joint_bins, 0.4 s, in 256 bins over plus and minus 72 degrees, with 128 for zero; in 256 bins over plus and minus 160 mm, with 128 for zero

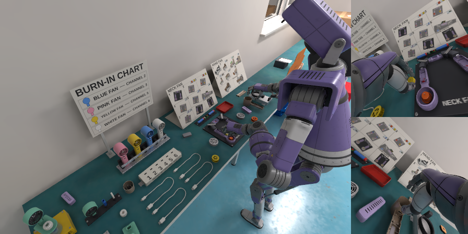R joints -8 27 2 129 5 -45 18, 397 -264 115, 38 -7 -92, 92 6 38, 50, tips 15 14 124, 24 80 125, 6 80 125, -10 40 66. L joints 4 44 -46 131 -37 -69 84, 335 158 76, 36 -3 -93, -91 -22 -35, 13, tips 15 -31 124, 24 -59 125, 6 -60 125, -10 -42 56. Torso joints 498. Base. Camera -23 918 899, 56 -51 -65, -70 -71 -5

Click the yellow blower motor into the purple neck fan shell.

128 128 128 128 128 128 128 134 128 128 128 128 128 128 128 128 128 128 128 128 141 106 113 125 134 113 101 0 128 128 128 128 128 128 128 128 129 128 128 128 128 128 128 128
